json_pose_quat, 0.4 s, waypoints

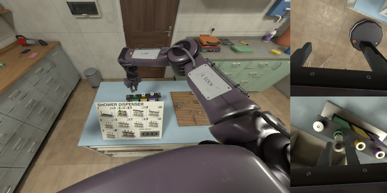R 613 -87 210, 0 0 -100, 32 -95 0, 25. L 325 484 457, 0 0 -100, 0 -100 0, 110. Base. Head -17 52. Camera 128 -20 752, 59 -19 -79, -30 -95 0
{"right": {"position": [0.613, -0.087, 0.210], "rotation": [0.002, 0.987, 0.163, 0.000], "gripper": 0.025}, "left": {"position": [0.325, 0.484, 0.457], "rotation": [0.001, 1.000, 0.000, -0.001], "gripper": 0.110}, "base": [0.000, 0.000, 0.000], "head": [-0.304, 0.906]}

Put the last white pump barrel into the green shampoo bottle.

{"right": {"position": [0.614, -0.086, 0.207], "gripper": 0.001}, "left": {"position": [0.326, 0.484, 0.457]}, "head": [-0.301, 0.906]}
